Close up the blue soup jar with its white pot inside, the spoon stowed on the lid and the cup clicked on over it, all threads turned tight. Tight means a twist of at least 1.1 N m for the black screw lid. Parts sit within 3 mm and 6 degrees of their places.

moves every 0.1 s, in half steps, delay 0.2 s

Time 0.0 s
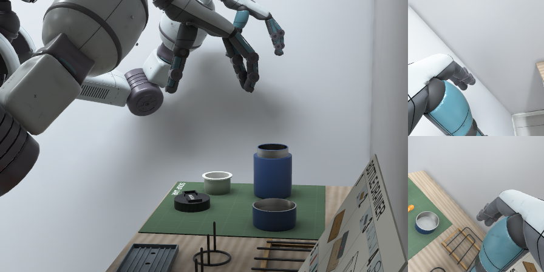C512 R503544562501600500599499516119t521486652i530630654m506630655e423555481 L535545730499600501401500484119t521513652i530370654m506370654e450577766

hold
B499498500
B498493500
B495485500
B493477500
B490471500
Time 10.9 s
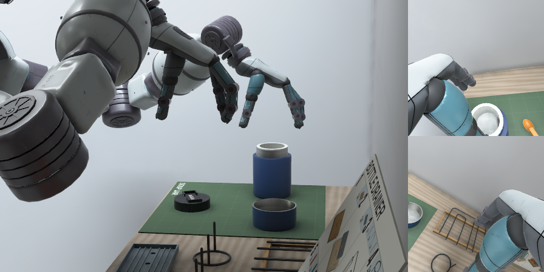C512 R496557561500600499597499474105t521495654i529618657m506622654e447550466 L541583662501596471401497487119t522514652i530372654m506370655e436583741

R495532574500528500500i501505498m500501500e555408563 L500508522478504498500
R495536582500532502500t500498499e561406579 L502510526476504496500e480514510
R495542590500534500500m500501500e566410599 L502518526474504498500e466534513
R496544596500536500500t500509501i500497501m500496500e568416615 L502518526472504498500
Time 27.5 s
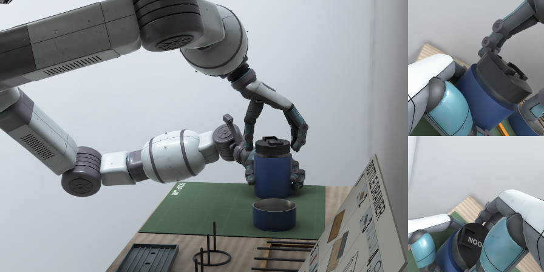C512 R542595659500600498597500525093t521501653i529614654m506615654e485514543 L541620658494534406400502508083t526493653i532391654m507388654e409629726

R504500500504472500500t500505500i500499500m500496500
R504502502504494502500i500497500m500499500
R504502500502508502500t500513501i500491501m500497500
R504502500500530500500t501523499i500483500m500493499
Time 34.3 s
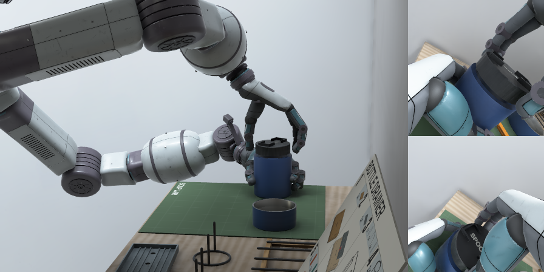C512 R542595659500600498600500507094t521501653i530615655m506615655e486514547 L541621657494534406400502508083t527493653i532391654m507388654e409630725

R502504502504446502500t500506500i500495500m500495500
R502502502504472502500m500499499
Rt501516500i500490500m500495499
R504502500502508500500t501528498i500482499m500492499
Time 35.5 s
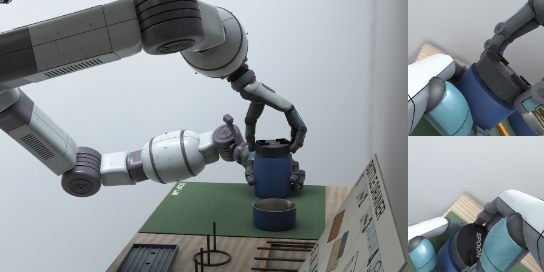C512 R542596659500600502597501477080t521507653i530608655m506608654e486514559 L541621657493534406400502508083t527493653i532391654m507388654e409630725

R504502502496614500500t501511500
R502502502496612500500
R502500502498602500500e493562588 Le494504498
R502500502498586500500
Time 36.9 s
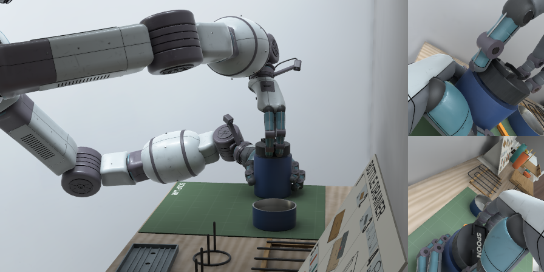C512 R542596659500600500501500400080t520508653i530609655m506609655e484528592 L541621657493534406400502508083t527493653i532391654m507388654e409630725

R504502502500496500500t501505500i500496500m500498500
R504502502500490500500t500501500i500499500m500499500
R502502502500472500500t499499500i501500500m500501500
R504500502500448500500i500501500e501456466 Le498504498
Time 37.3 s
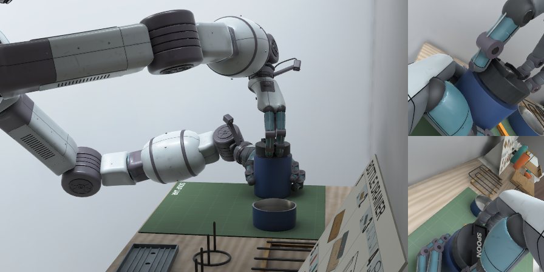C512 R542596659500600500504500400081t521508653i530610655m505609655e484527591 L541621657493534406400502508083t527493653i531391654m507388654e409630725

R504502500500420502500t499499500m500501500e501430446
R502502500500400502500t500498500i500501500m501501500
R500504498500392502500t500495500i500504500m501505500e510462398
R502502498502390500500t500494500i500505500m500506500
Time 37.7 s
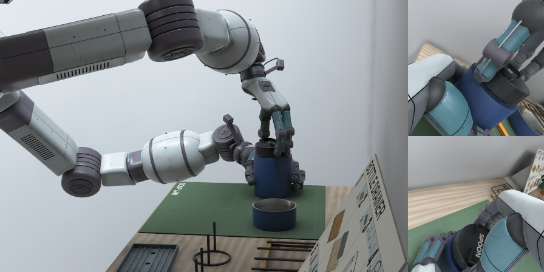C512 R542596660500600499553500415084t521506653i530611654m505611655e485517581 L541621657494534406400502508083t527493653i532391654m507388654e409630725

R502504498502388502500i500503500m500504500
R500502500502388502500t500498500
R500502500504388502500
R502502500504390502500t501503500i500498500m500499500
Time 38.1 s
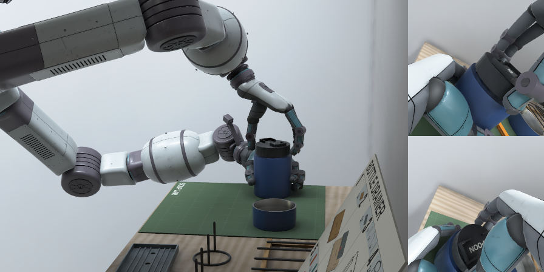C512 R542596659500600498597500478095t521500653i530615655m506616655e486513559 L541621657494534406400502508083t527493653i531391654m507388654e409630725

R504502498504402502500t501506500i500495500m500495500
R504502500504418502500t501509500i500491500m500492500e495520428
R504502500504446502500t500511500i500490500m500489500
R504502500504472500500t499500500i500489500m500489500
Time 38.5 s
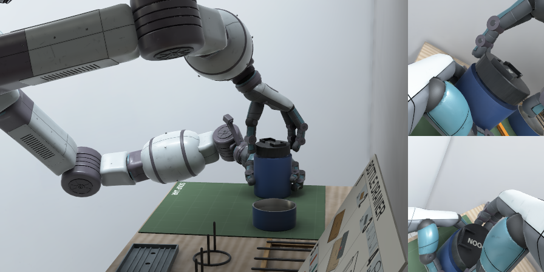C512 R542596659500600498592500540088t521504653i530612655m506613655e486515543 L541621657494534406400502508083t527493653i531391654m507388654e408630725

R504502500504494502500t499501500i500499500m500500499
R504502500502508502500t500517500i500491500m500498499
R504502500500528502500t501533498i500483499m500493499
R504502500500548500500t502544494i499474497m500487498
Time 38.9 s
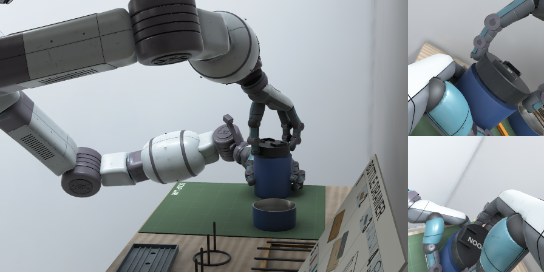C512 R542596660500600500583500555082t522505653i530607655m506607655e485517537 L541621657494534406400502508083t527493653i531391654m507388654e408630725

R504502500500572500500t503542494
R504502502498590498500t503542493i499473497m500486498
R506502502498600498500e504482600
R506502502498600498500
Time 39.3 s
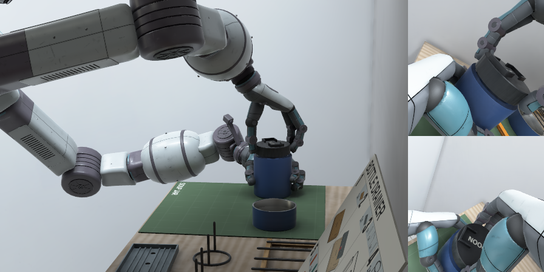C512 R542596659499600501599501511078t522508653i531607655m505607654e486515547 L541621657493534406400502508083t527493653i531391654m507388654e409630725

R504502500498590498500
R504500500496574500500
R504500500496546500500
hold
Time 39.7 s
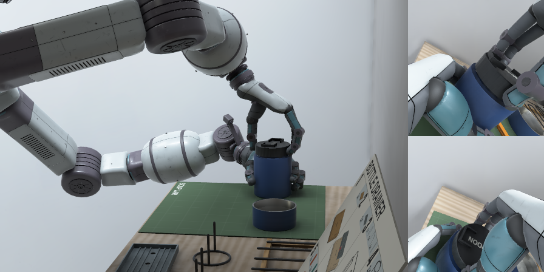C512 R542596659500600501587501451078t521508653i531606655m505607654e486514565 L541621657493534406400502508083t527493653i531391654m507388654e409630725

hold
hold
R502508500
R500514502500502500500t505542494i498473497 L500518500
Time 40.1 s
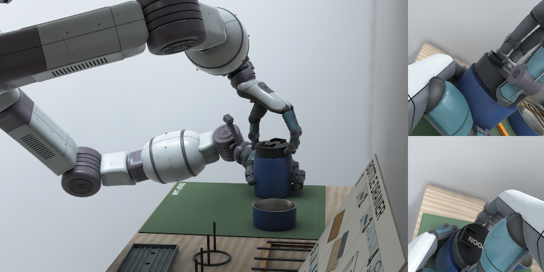C512 R542596659500600500583500444078t521508653i531606655m505607654e486515568 L541621657493534406400502508083t527493653i531391654m507388654e409630725

R500514502500510500500
R502514500500518500500 L500520500
R502514502498524500500
R502514502498526500500
R500514502498526500500
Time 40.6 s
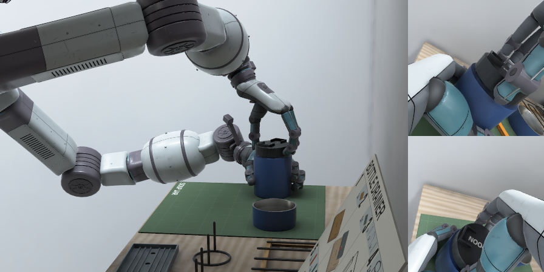C512 R542596659500600501578501438078t522508653i530607655m505607654e486516571 L541621657493534406400502508083t527493653i532391654m507388654e409630725

R500514500498526500500
R500514502498526500500
R500514500498526500500t508541494
R500514500498528500500
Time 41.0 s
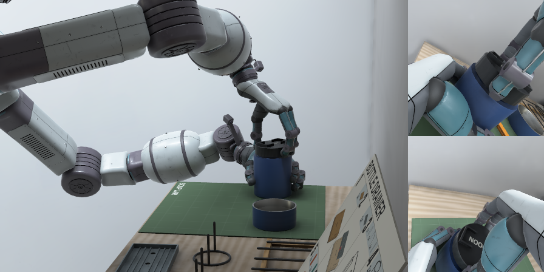C512 R542596659500600501567500425078t519509653i531607655m506607654e486518575 L541621657493534406400502508083t527493653i532391654m507388654e409629725

R500514500498528502500t512541494
R500514500498522502500 L500518502
R500514500498518500500
R498512500500516500500t515541494
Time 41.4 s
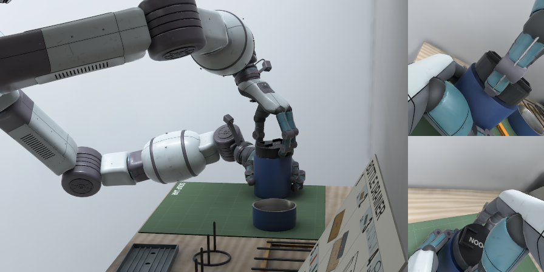C512 R542596659500600500555500416078t516509653i532606655m507608654e486519579 L540621657493534406400502509083t527493653i532391654m507388654e409629725

R498512500500516500500
R500514500498516502500
R500512502498516502500t517541494i496472497
R500512502498516502500
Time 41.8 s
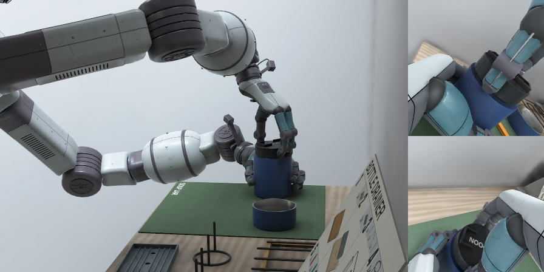C512 R542596659501600501550500413078t516509653i532606655m507608654e486520580 L540621657492534406400502509082t527493653i532391654m507388654e409629725

R500512502500516500500
R500512502500516500500t519542493
R504504502500498500500 L502504502500500500500
hold
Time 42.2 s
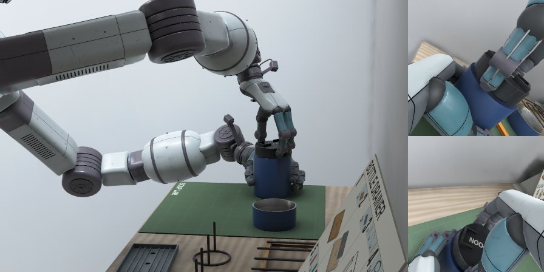C512 R542596659500600500546500411078t516509653i532606655m507608654e486521582 L540621657492534406400502510082t526493653i532392654m507388654e409629725

L504504502t500462495
R504504500
hold
Lt503462496
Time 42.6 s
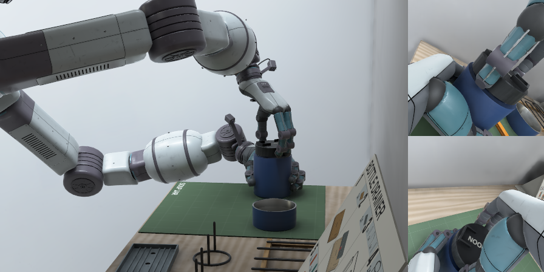C512 R542596660500600501549501413078t524508653i530607655m505606654e486520580 L540620657490534406401502512080t524492653i531392654m506389654e410629724

R504504500498500500500t510542493m501488498
R504504500498496500500t507530497i498480498m501491499 Lt502473498i499518499m500509499
Rt501509500i499494500m500497500 Lt500492500i500505500m500503500
Rt499500500i501500500m500501500 Lt499500500i500499500m500499500
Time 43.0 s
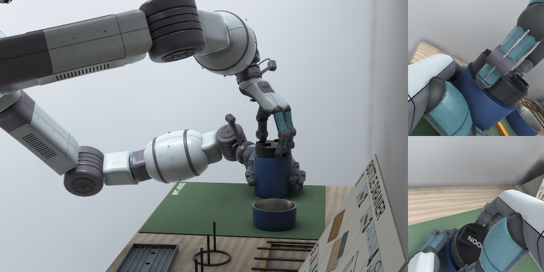C512 R542596660500600501549500413078t525508653i530607655m505606654e486520580 L541620657490534406401502512080t524492653i531393654m506389654e410629724

Rt499500500i500501500 Lt499500500
Rt500501500i500501500m500502500 Lt499500500m500499500
Rt500501500i500501500 Lt499500500i500500501m500499500
R502502500500500500500t501498500i500504500m500504500 Lt500503500i500498500m500497500
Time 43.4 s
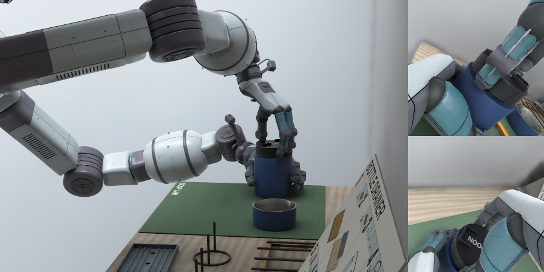C512 R542596659500600500550500414082t524505653i530608655m505607654e486520580 L541621657491534406401502510085t524494653i531390654m506388654e410629724

Rt500494500i500508500m501507500 L500502502t499507500i499494500m500493500
Rt498493500i500508500m501507500 Lt498511500i499490500m500490500
Rt497496500i500504500m501504500 Lt498511500i498488500m499489500
Rt498500500i500499500 Lt499509500i499494501m499490500
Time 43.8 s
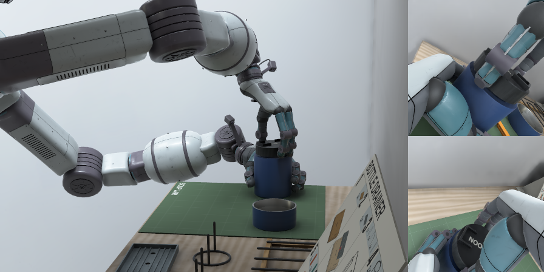C512 R543597659500600500550500414088t525503653i530612655m505611654e486520580 L541621657491534406401502510091t523497653i531387654m506384655e409629724

Rt499503500 Lt500508500i500493500m500493500
Lt500506499i500495500m500496500
Li500495499
hold
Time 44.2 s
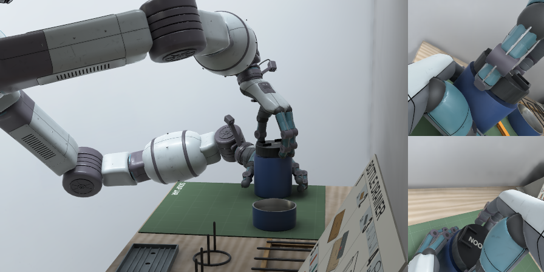C512 R543597659500600500550500414095t522499653i530615655m506615654e486520580 L541621657492534406400502510117t522511653i530374655m506372655e409629725

hold
R500498500t499499500i500501500m500501500 L500500504
R500486500t499497500i500503500m500503500 L500492522
R500472500 L503486542
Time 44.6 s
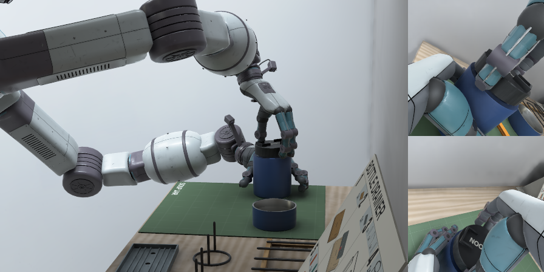C512 R543597659500600500550500414094t522501653i530615655m506615654e486520580 L541621657492534406401502510119t522514652i530371654m506370655e409629725

R500460500 L505478562i500499500
R498458500i500501500m500501500 L505478566
R500462500 L505476562
R500470500 L503484548
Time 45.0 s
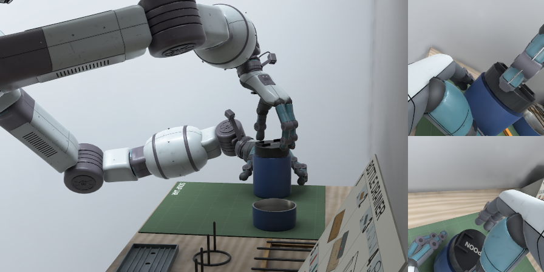C512 R542589660500600500550500414099t521498653i530618655m506618654e485516580 L542617668492534406400503510119t522514652i530370654m506370655e410626728

R502482500 L502490528
R500494500
hold
hold
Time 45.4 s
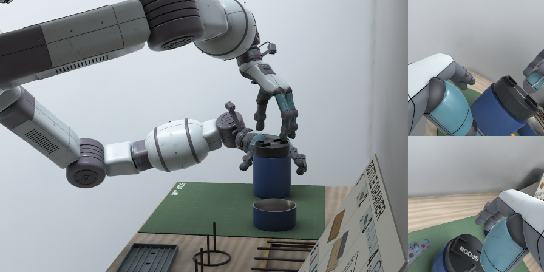C512 R543585660500600500550500414100t521498653i530618655m506618654e484514580 L542615675492534406400502510119t522514652i530370653m506370655e410624731

hold
hold
hold
R498500498
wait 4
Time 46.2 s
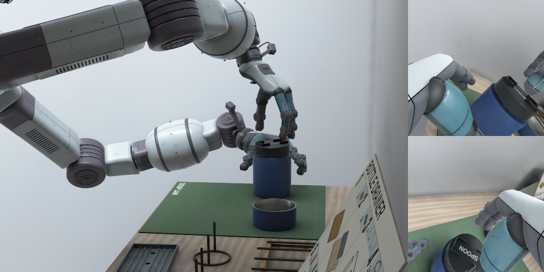C512 R542585659500600500550500414100t521498653i530618655m506618654e484514579 L542615675492534406400502510119t522514652i530370653m506370655e410624730

Rt500498500i499502500m500491499
Rt500495500i496506500m500463487
Rt500491500i493509499m501447466
Rt500491499i493508498m503451450
Rm505473457
Rm502490478
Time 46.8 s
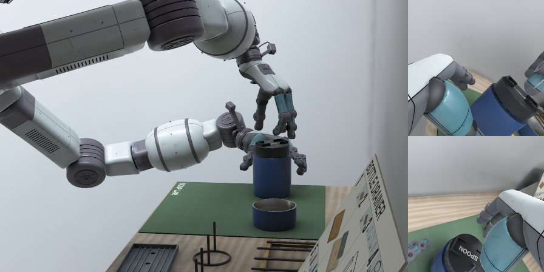C512 R542585659500600500550500414090t521492653i526625654m503581640e484514579 L542615675492534406400502510119t522514652i530370653m506370655e410624730

Ri500503499m500497489
Rm500499493
hold
Rm500500498
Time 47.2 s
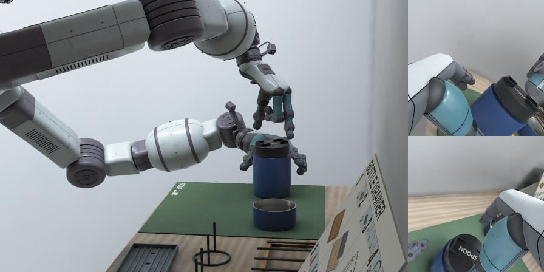C512 R542585659500600500550500414083t521487652i522626654m509554598e484514579 L542615675492534406400502510119t522514652i530370653m506370655e410624730

Rt501505501i500499500
R498496486t500508501i499495501
R493490466500498502500t500511501i499493501
R487482442500494502500t500511500i500494500
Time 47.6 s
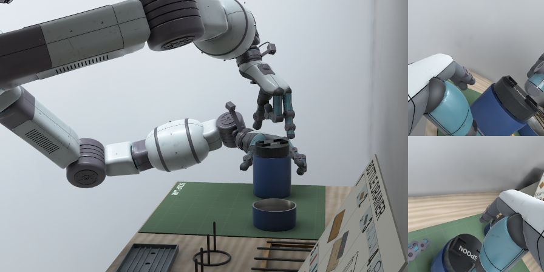C512 R542585659500600500550500414080t521489653i522626654m509554593e485514578 L542615675492534406400502510119t522514652i530370653m506370655e410624730

R483480428498494502500t500511500i500494499
R483486418498494502500t500511500i500494498
R483496418498494504500t500510500i500494499e495472416
R483512422498494504500t500510496i500493500e489464426
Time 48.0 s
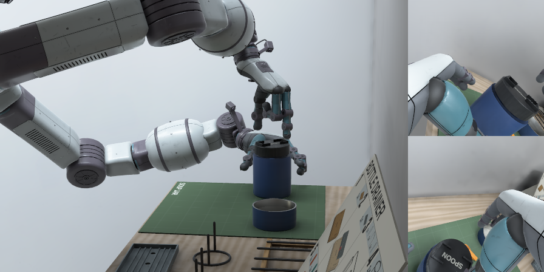C512 R540582649500600500553500415062t521502653i522615656m509554593e485510568 L542615675492534406400502510119t522514652i530370653m506370655e410624730

R485528428498494504500t501511489i500491497e489472436
R487552446498494504500t502510484i501489491
R494568470498494502500t502507485i502489485
R498580490t502504490i503491484
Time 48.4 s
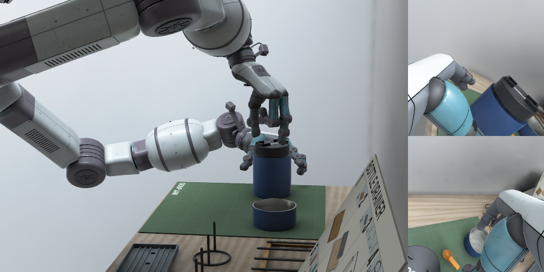C512 R536585632498600499557500418040t522518646i522603653m509554593e484505550 L542615675492534406400502510119t522514652i530370653m506370655e410624730

R500578500t501505495i500498499
R500576502t501510497i499497507m500500498
R500574500t499502500i500500498m500501500
R498572500i501499492
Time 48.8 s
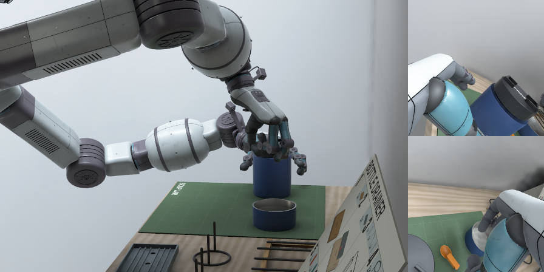C512 R535601629497600498559500419028t525525633i523594641m509554593e486513550 L542615675492534406400502510119t522514652i530370653m506370655e410624730

R500570500t500496500m500500501
R500562500t501500499i500501500e506530508
R500550500t501508498i501493501m500499497e504522506
R500528500t500499500i501498498m499500500e502512502
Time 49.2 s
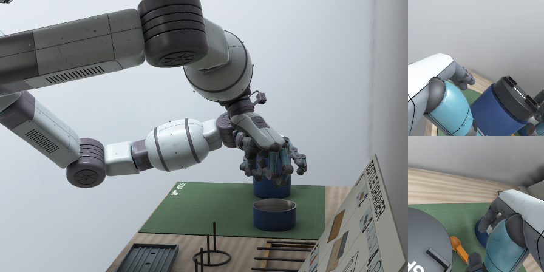C512 R535616629497600497559500419027t524526633i524593636m509555593e488522552 L542615675492534406400502510119t522514652i530370653m506370655e410624730

Rt500502500i501497498m500500499e502506500
R500502500t499497501i500500498m500500501
Rt500497501i500501500m500500501
Rt500498501i500499500m500500501
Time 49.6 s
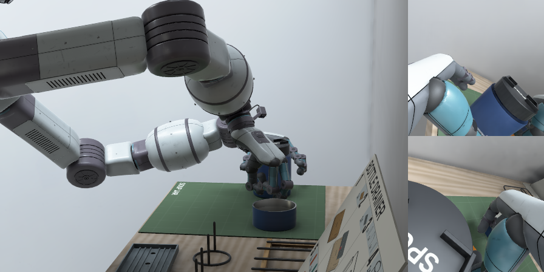C512 R535621629497600498559500419023t524529633i525589635m508554592e488523553 L542615675492534406400502510119t522514652i530370653m506370655e410624730

R500512496t500503500i500496500
R498530494t500505500i500495500
R496540494t500502499i500499499
R498534498t500507498i501494498m500500498
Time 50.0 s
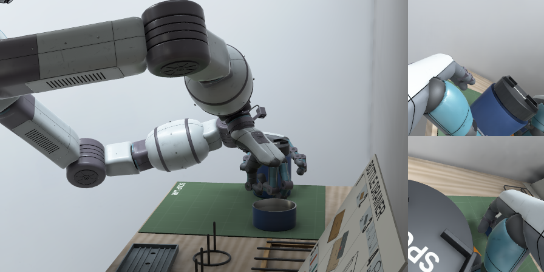C512 R535623629497600498559500419022t524529633i525587635m508554593e489525553 L542615675492534406400502510119t522514652i530370653m506370655e410624730

R500520500t500499500i500499500m500500501
Rt500499500i500499500m500500501
Rt501505499i501494499m500500498
Rt501512496i502489496m500499496
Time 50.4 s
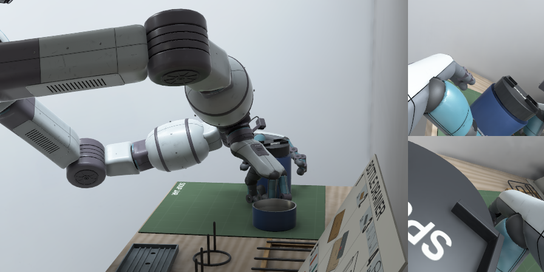C512 R535629628497600498559500419015t524533632i526583634m508554592e489528553 L542615675492534406400502510119t522514652i530370653m506370655e410624730

Rt500500501i500502501m500500501
R500502500m500500502
R500506500
hold
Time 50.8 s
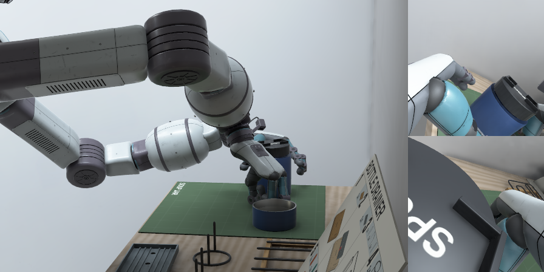C512 R535629628497600498559500419005t525539631i527576632m508554590e489528553 L542615675492534406400502510119t522514652i530370653m506370655e410624730

Ri499504502
Rt500498501
hold
Ri499503502
Rt500503501i500498502
R500504498t500504500i500497501
R500504498i500496501
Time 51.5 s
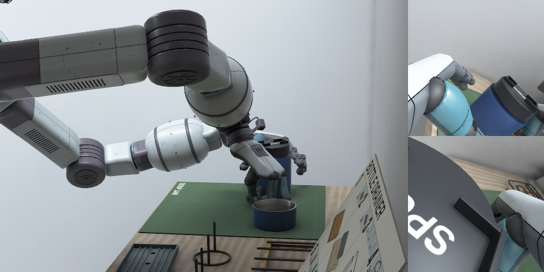C512 R535629629498600498559500419014t524534633i526582634m508554593e489528553 L542615675492534406400502510119t522514652i530370653m506370655e410624730

Rt500503500i501496501
Rt500502500i501496501
R498504502i500496501
Rt500502500i500495500
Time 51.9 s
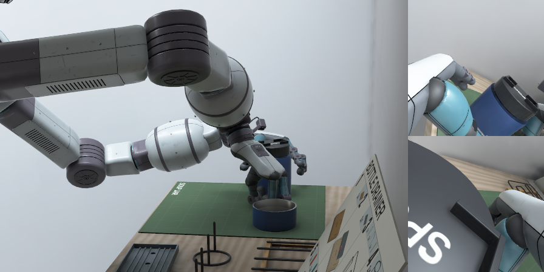C512 R535629628498600498559499419008t525538633i527578635m508554593e489528553 L542615674492534406401502510119t522514652i530370653m506370655e410624730

Rt499503500i500495500
Rt500503500i501495500
Rt500504500
Rt500500499i500499500
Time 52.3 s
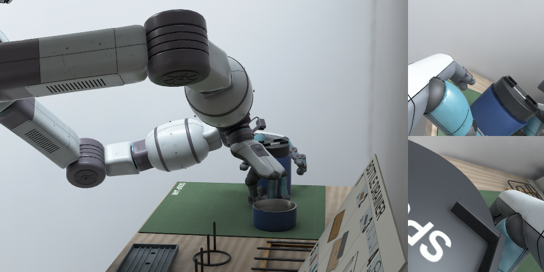C512 R535629628498600498559499419004t524540633i527574635m508554593e489528553 L542615675492534406400502510119t522514652i530370653m506370655e410624730

Rt500502498i500498499m500500497
Rt501504497i501496498m500499496
Rt501505498
R500490500t501505498i501495498m500500496
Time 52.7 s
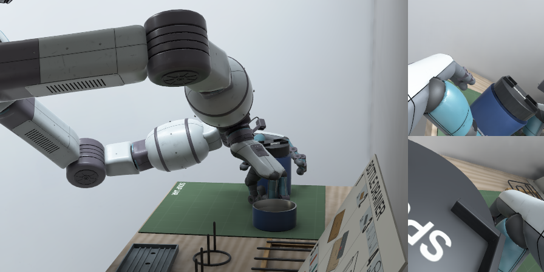C512 R535629628498600498559500419002t524541633i527573634m509554591e489528553 L542615675492534406400502510119t522514652i530370653m506370655e410624730

R500470500m500500496
R500440500t501505499m500500496
R500416500m500500496
R500402500i500495499m500500496e488440486
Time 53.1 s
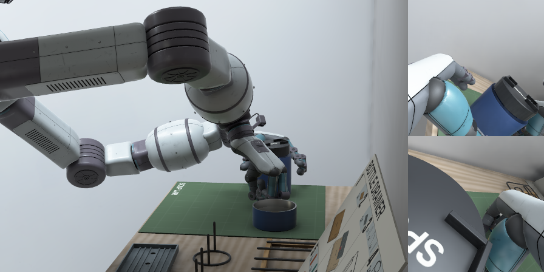C512 R535625628497600498559500419000t524542632i528572634m509554586e489526552 L542615675492534406400502510119t522514652i530370653m506370655e410624730

R500400500t501505498m500500496e486438488
R500398506500502502500
R502398512500504502500t502506498i501494498m500501498
R507412538500508500500
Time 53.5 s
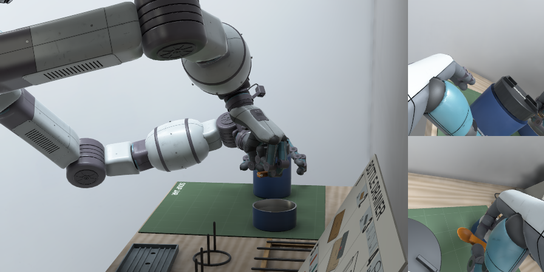C512 R535603628497600498559500419000t524542633i527571635m509554581e486513549 L542615675492534406400502510119t522514652i530370653m506370655e410624730

R511434572500510500500
R512466602498512500500m500502499
R514492612498512500500
R512516600500510500500
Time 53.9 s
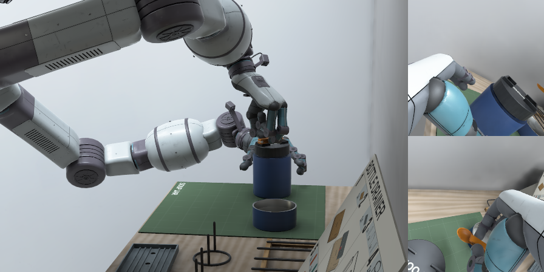C512 R537588641497600499553500415001t524542633i527571635m509555579e485508562 L542615674492534406401502510119t522514652i530370653m506370655e410624730

R509524576500508500500
R505522544
hold
R502502502502500498500
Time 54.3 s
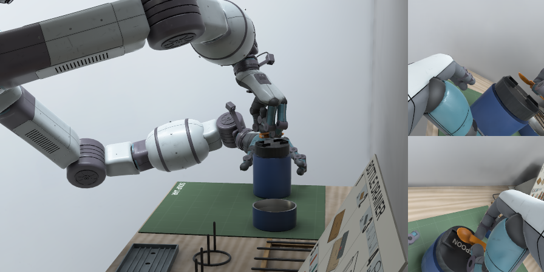C512 R538592658496600498548500412001t524542633i527571635m509556579e484514580 L542615675492534406400502510119t522514652i530370653m506370655e410624731

R500500498502500498500
hold
R500500500
R500504500
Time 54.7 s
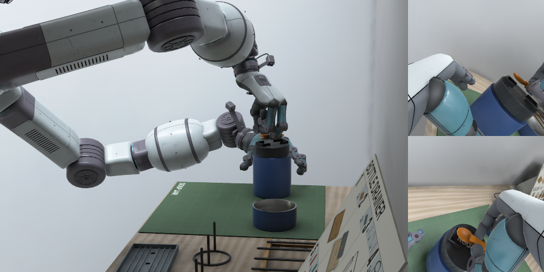C512 R539592658497600499548500412001t524542633i527571635m509556579e484514580 L542615674492534406400502510119t522514652i530370653m506370655e410624730

R498508498500502500500
R498512496
R500514498
R500514500
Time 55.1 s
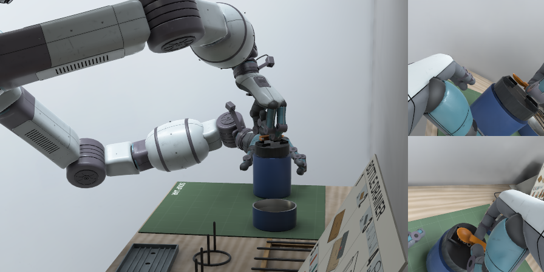C512 R538593657497600499547500412001t524542633i527571635m509556579e485515580 L542615675492534406400502510119t522514652i530370653m506370655e410624731

R500512500
R500510500
hold
hold
